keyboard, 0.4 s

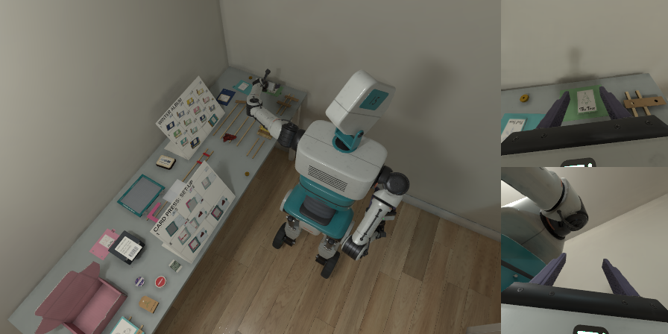R 551 1237 627, 8 -89 44, 99 12 7, 90. L 67 1426 1545, 36 64 68, 88 0 -47, 74. Base. Camera 1487, -5 85 53, 100 6 0

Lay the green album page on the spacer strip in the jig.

L> d3 f26 w7
